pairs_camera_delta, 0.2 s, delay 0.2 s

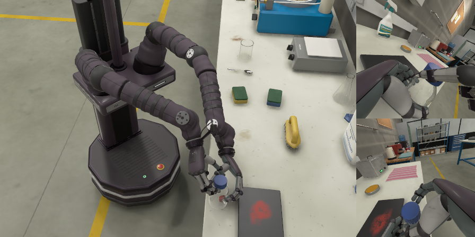R 145 227 1287, 65 70 32, -39 66 -64, 58, tips 15 4 140, 24 77 141, 7 78 141, -9 34 63, -22 32 58. L 153 277 1341, -52 83 -22, -82 -40 41, 62, tips 15 -3 140, 21 -79 141, 4 -80 141, -12 -79 136, -28 -75 121. Camera 1209, -1 -70 -71

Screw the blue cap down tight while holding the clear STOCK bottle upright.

R: position x=+1 y=-1 z=-2 rotation rx=+0.0 ry=-21.2 rz=-21.9 grip=-3 thumb thumb_x=+0 thumb_y=+3 thumb_z=+0 index index_x=+0 index_y=+0 index_z=+0 middle middle_x=+0 middle_y=+0 middle_z=+0 ring ring_x=+0 ring_y=-2 ring_z=+6 little little_x=+0 little_y=+0 little_z=+5 | L: position x=+1 y=+0 z=+0 rotation rx=+0.0 ry=+0.0 rz=+0.1 grip=-15 thumb thumb_x=-1 thumb_y=-29 thumb_z=-4 index index_x=-1 index_y=+18 index_z=-4 middle middle_x=+0 middle_y=+11 middle_z=-3 ring ring_x=+0 ring_y=+5 ring_z=-1 little little_x=+0 little_y=+0 little_z=+0
